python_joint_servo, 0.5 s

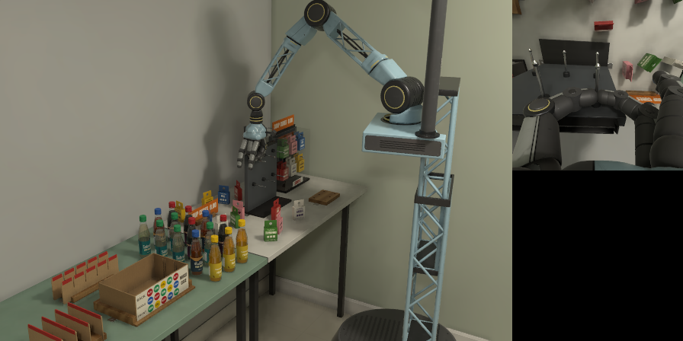R joints 23 50 22 105 -32 33 -57, 703 -67 1064, -2 1 -100, 24 97 0, 0, tips 0 -12 158, 30 95 176, 0 7 161, -30 95 176. Torso joints 783. Base. Camera -190 2467 1901, 32 -90 -31, -94 -33 0
arm.servo_j([0.400, 0.875, 0.386, 1.824, -0.555, 0.570, -0.992])
arm.gripper.move(0.000)
arm.move_thumb(0.000, -0.012, 0.158)
arm.move_index(0.030, 0.095, 0.176)
arm.move_middle(0.000, 0.007, 0.161)
arm.move_ring(-0.030, 0.095, 0.176)
torso.move(0.783)
base.move(0.000, 0.000, 0.000)

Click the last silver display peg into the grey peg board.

arm.servo_j([0.399, 0.876, 0.384, 1.821, -0.555, 0.569, -0.992])
arm.gripper.move(0.001)
arm.move_thumb(0.000, 0.000, 0.150)
arm.move_middle(0.000, -0.013, 0.147)
arm.move_ring(-0.030, 0.096, 0.176)
